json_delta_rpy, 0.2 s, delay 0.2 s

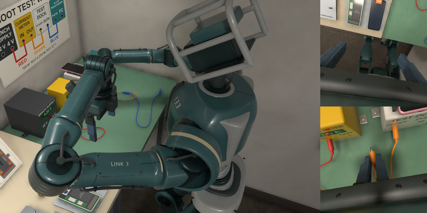R 615 -281 82, 37 0 -93, 5 -100 1, 11. L 327 131 322, 0 0 -100, 0 -100 0, 110. Base. Camera -5 700 970, 20 -73 -65, -94 -33 8

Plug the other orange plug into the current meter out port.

{"right": {"position": {"x": 2.3, "y": 1.0, "z": -2.0}, "grip": 0.00}}
